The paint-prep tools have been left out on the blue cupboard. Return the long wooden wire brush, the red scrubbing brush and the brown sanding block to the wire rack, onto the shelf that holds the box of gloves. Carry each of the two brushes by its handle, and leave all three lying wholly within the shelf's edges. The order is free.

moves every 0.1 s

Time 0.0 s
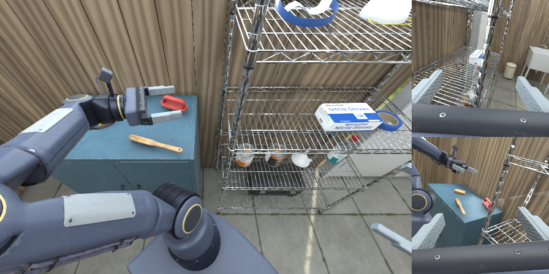C552 R578571277426507567562468572110e570536187 L481577345596507527527494404110e438547257

L500500500500500500460
L500502501499499501460
L499505503498498503460
L498510505497497507460
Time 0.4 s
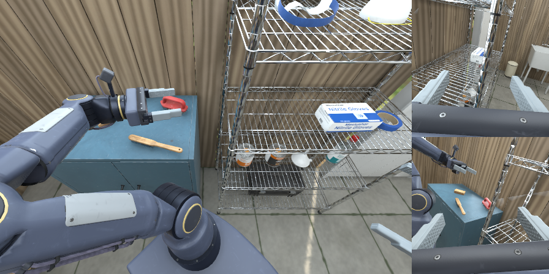C552 R578571277426507567562468572110e570536187 L481579346595510528529493405085e439546258

L497515507496495510468
L496520508495493512500
L494525510493492514500
L492527511492491515500
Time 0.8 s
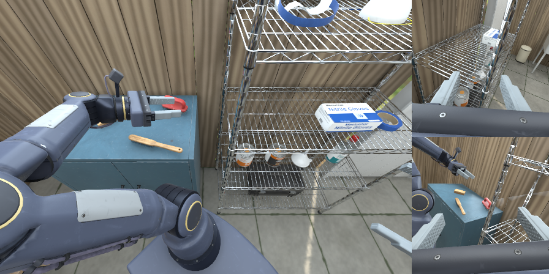C552 R578571277426507567562468572110e570536187 L479588350589530536540491409060e444543258

L490528512492490516500
L488529511492490516500
L488530511492489515500
L487530511493488514500
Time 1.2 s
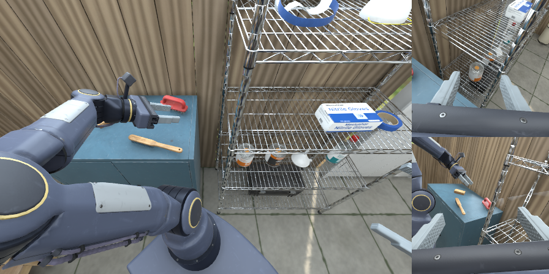C552 R578571277426507567562468572110e570536187 L474600355574552543555491417060e451539260

L486531510493487513500
L485530509493486511500
L485529509494484510500
L484528509495482509500
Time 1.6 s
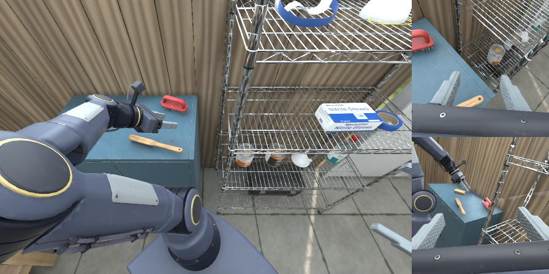C552 R578571277426507567562468572110e570536187 L468613359554566551572494431060e457536263

L484525507496482507500
L484523506497481505500
L485520506498481504500
L486517505499480503500
